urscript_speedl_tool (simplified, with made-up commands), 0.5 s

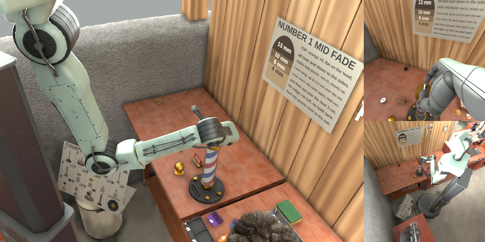R 162 770 828, -23 87 44, 89 0 45, 11, tips 22 35 129, 24 78 131, 8 52 89, -13 49 79. Base. Camera 1836, 3 64 77, 100 -5 0

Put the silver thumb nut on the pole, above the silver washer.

speedl(in_tool([0.128, 0.014, 0.033, 0.04, -0.11, -0.09]), a=5)
rq_move(230)
set_thumb([0.000, 0.000, 0.000])
set_index([0.000, 0.000, 0.000])
set_middle([0.000, 0.000, 0.000])
set_ring([0.000, 0.000, 0.000])
set_base([0.000, 0.000, 0.000])
